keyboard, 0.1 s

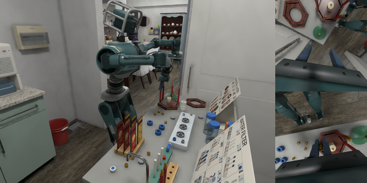R 192 460 1230, -19 98 9, 44 0 90, 13. L 325 324 1414, 0 100 0, -98 0 21, 60. Base. Camera 1436, 0 37 93, 100 -1 0

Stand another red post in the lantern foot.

R> f5 x13
